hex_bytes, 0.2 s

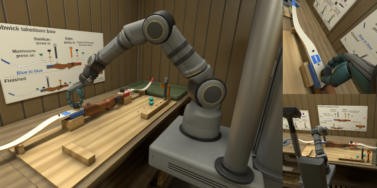R -292 271 692, 1 100 -1, -99 1 12, 24, tips 13 20 104, 20 55 105, 5 58 106. Base. Camera 388, 1 29 96, 100 -3 0

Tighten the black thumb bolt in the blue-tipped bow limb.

7FB7FA8047EA805D12E47800800800800800800800800800800800800
